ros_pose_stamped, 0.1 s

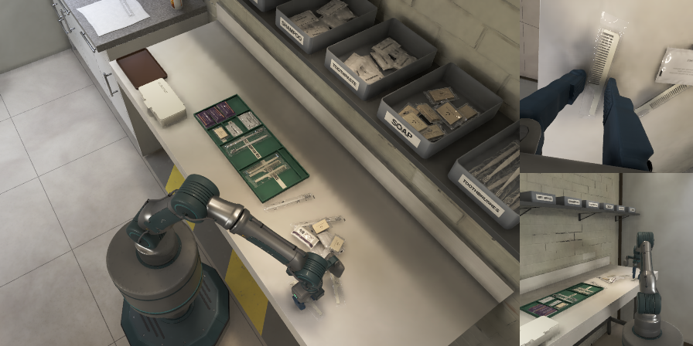R 361 -503 12, 11 0 -99, 99 7 11, 33. Base. Camera -61 -843 1422, 32 49 -81, 84 -55 0
pose: {position: {x: 0.3607, y: -0.5031, z: 0.0121}, orientation: {x: 0.680, y: 0.731, z: 0.037, w: 0.039}}
gripper: {position: 0.0333}
base: {forward: 0.0000, left: 0.0000, turn_left: 0.000}

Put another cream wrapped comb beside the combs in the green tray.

pose: {position: {x: 0.3205, y: -0.5069, z: 0.0118}, orientation: {x: 0.696, y: 0.716, z: 0.037, w: 0.039}}
gripper: {position: 0.0339}
